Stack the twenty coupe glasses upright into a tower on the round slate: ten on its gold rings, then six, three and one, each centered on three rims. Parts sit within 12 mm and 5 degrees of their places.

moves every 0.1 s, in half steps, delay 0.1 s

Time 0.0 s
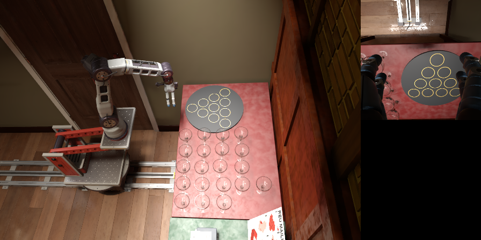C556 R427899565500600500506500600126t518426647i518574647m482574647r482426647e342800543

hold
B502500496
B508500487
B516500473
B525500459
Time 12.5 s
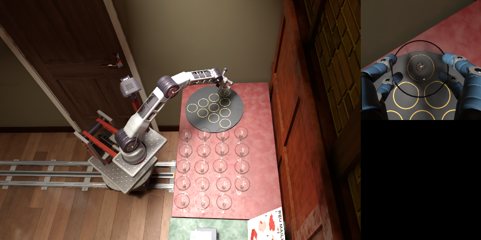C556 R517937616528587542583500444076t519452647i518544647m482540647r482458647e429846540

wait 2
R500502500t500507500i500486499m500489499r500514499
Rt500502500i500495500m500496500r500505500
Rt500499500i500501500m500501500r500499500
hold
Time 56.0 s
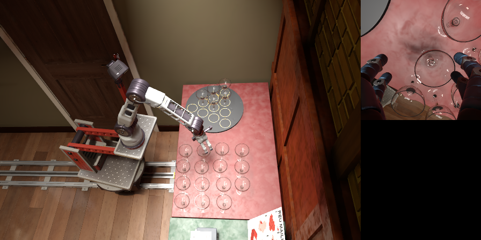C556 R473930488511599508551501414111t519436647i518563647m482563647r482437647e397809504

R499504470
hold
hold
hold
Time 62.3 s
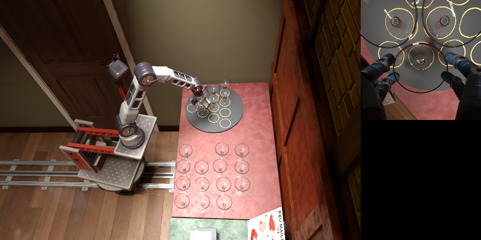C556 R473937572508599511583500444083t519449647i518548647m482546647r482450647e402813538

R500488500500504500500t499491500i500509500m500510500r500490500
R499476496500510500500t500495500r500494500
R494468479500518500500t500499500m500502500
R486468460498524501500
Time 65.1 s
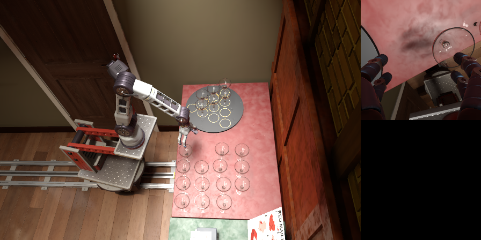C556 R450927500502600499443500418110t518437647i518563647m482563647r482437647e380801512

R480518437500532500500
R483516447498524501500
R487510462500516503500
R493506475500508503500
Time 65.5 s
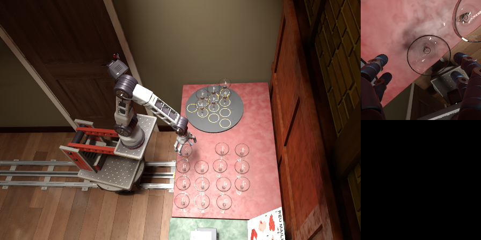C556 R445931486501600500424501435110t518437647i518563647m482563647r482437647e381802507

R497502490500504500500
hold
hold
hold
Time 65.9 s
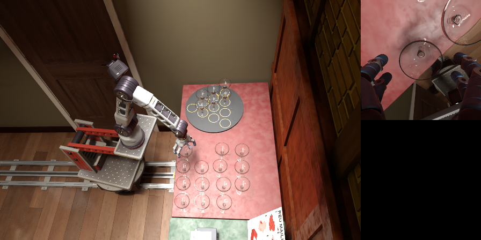C556 R444932483500600500421500438110t518437647i518563647m482563647r482437647e382803506

R500512500t500504500i500498500m500498500r500502500
R497522500t500507500i500494500m500495500r500505500
R497530500t500510500i500491500m500492500r500508500
R498528501t500510500i500489500m500490500r500510500
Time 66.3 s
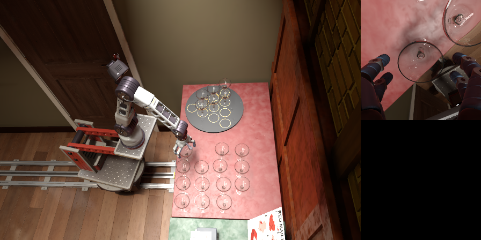C556 R444935483500600500421500438102t518442647i518560647m482560647r482440647e383803505

R500524500i500489500m500489500r500511500
R500516500t500504500i500489500m500489500r500511500
Rt500504500i500489500m500489500r500511500
R500504500t500505500i500495500m500495500r500504500
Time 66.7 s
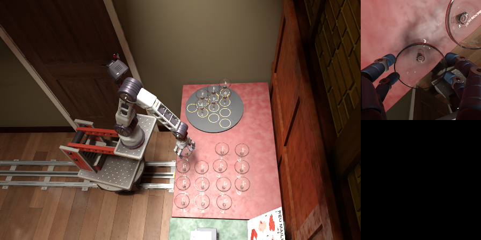C556 R444939483500600500421500438082t518450647i518548647m482549647r482451647e387804504

Rt500507500i500501500m500495500r500499500
Rt500503500i500499500m500499500r500501500
Rt500499500i500492500m500492500r500508500
Rt500504500i500484499m500486499r500516499
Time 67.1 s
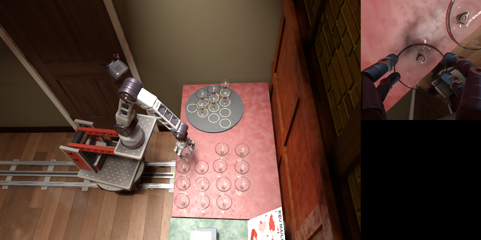C556 R444939483500600500421500438076t518454647i518546647m482545647r482452647e387805504

Rt500508499i500480498m500481498r500520498
R500494500t500509499i500483498m500483498
R500482500
R499464506
R499448518500496500500
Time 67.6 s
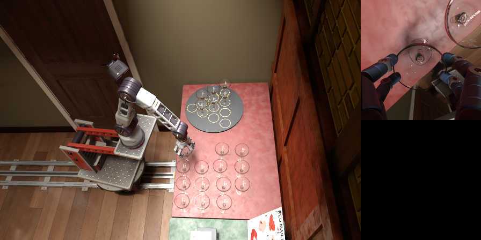C556 R444937483500600500421500438073t519454646i518543647m482543647r482454647e386804504

R496446547500490500500
R491462581500484500500
R488480607500480500500
R486488618500476500500
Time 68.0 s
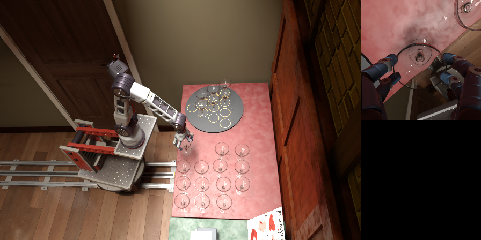C556 R442928494500600500426500432073t519454646i518543647m482543647r482454647e377801510

R488490620501472502500
R488494620501470502500
R492496619503470500500
R496496621502470499500
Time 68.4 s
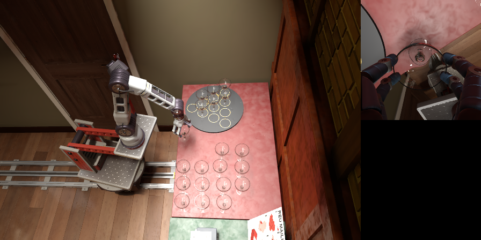C556 R440927518500600499441499419073t519454646i518543647m482543647r482454647e372799517

R503496620503468500500
R510496622501468502500
R519498620501468502500
R526496620502468499500
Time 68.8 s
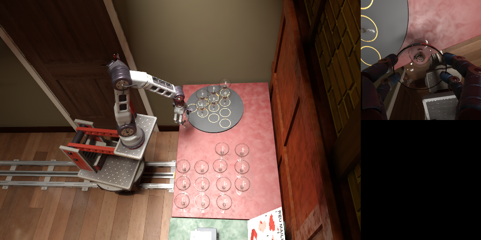C556 R441926543500600499459499409073t519454646i518543647m482543647r482454647e373800523

R531498616503470500500
R534498616503472500500
R534500616503472500500
R534500616502474499500
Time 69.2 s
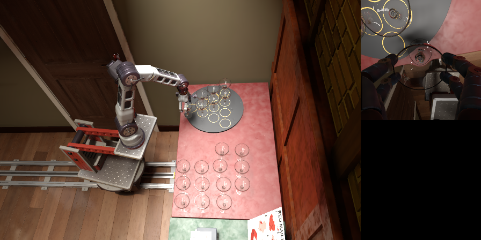C556 R446925563500600499477499403073t519454646i518543647m482543647r482454647e381803532

R529508597502480499500
R520524571502486499500
R511532540503492500500
R505532516501496502500
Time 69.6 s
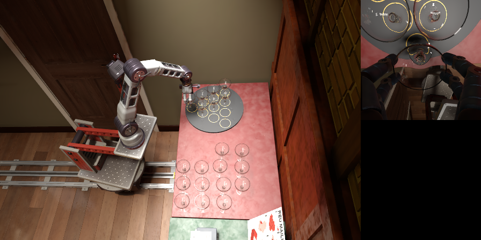C556 R452928584500600499492499400073t519454646i518543647m482543647r482454647e389807542

R502522503
hold
hold
hold
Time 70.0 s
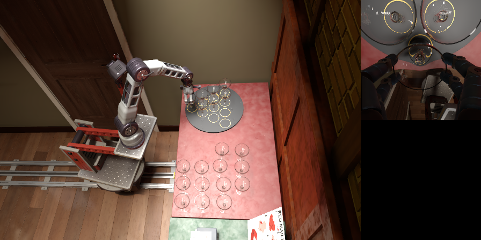C556 R452932585500600500493500400073t519454646i518543647m482543647r482454647e392810545

hold
R500508497
R503516498500500503500
R503518498
R504512499
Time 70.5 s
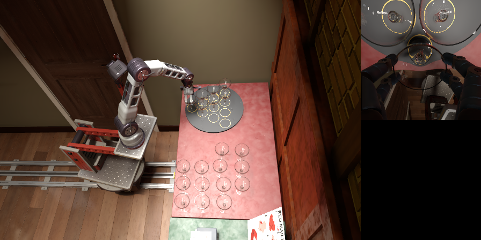C556 R453934585499600500493500400073t519454646i518543647m482543647r482454647e393810545

hold
R500502500
hold
hold
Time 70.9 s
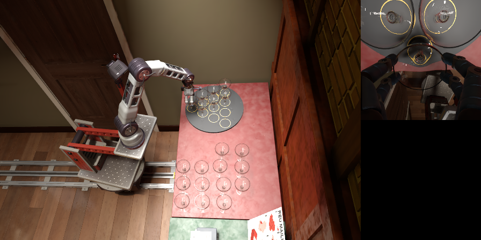C556 R453936584498600500493500400073t519454646i518543647m482543647r482454647e395811546

hold
R500494500502500499500
R500490500503500498500
R500492500506500498500
R500500500506500498500
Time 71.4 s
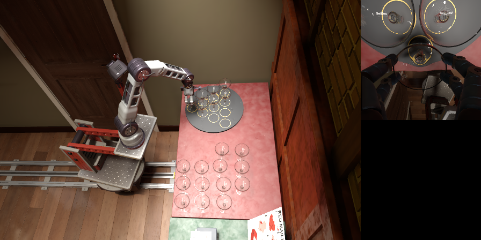C556 R453934585499600501493501400073t519454646i518543647m482543647r482454647e394810545

R500504500
R500504500
R500504500
R500504500
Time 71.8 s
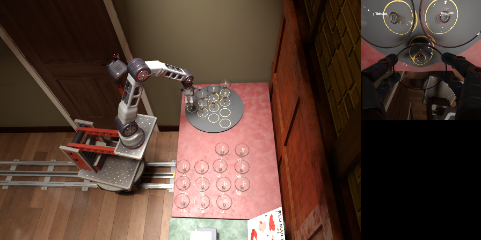C556 R453935585500600503493503400073t519454646i518543647m482543647r482454647e393810545

hold
hold
hold
R500494500497500500500
R500490500
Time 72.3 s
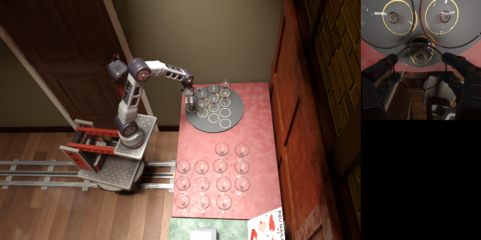C556 R453936585500600503493503400073t519454646i518543647m482543647r482454647e394810545

R500492500496500498500
R500500500496500498500
R501504502
R500506500
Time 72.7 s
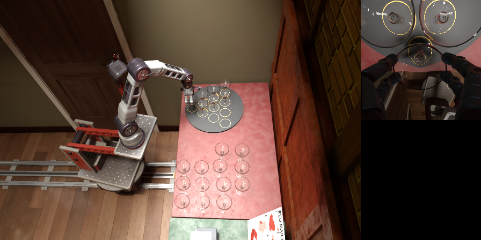C556 R453935584501600501493501400073t519454646i518543647m482543647r482454647e393810545

R500504500
hold
hold
R500500500
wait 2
R500494500496500498500
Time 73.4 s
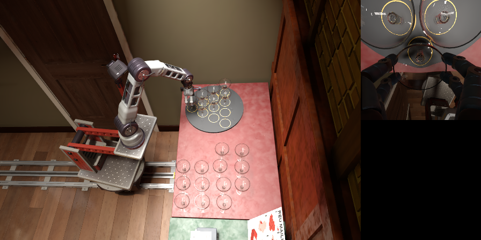C556 R453936585501600500493500400073t519454646i518543647m482543647r482454647e394811546

R501490502492500493500
R500492503491500492500
R500498503491500492500
R500502500493500495500
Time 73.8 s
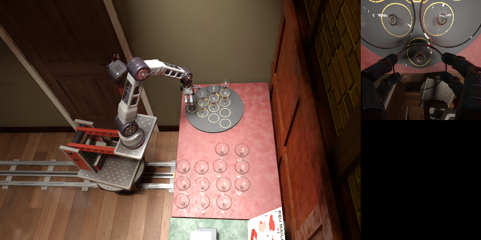C556 R453935585504600496493497400073t519454646i518543647m482543647r482454647e392810547

R500502500
R500502500
hold
R500500500
